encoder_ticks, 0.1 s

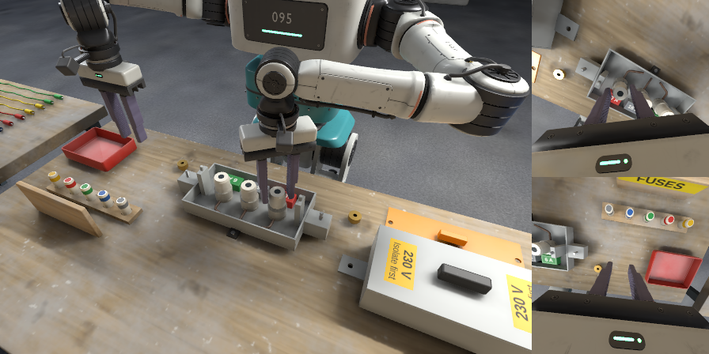R joints 109 54 -100 108 -78 91 -129, 435 -251 130, 0 0 -100, 5 -100 0, 37. L joints 86 34 -82 108 -91 96 -66, 420 116 76, 0 0 -100, 64 -77 0, 44. Torso joints 343. Base. Camera 807 294 521, -65 -34 -68, -45 89 -2
3285,2660,906,3277,1157,3085,577,37,3029,2433,1111,3277,1008,3144,1295,44,343,0,0,2048

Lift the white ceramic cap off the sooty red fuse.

3285,2659,906,3277,1157,3085,577,37,3029,2433,1111,3277,1008,3144,1294,4,343,0,0,2048
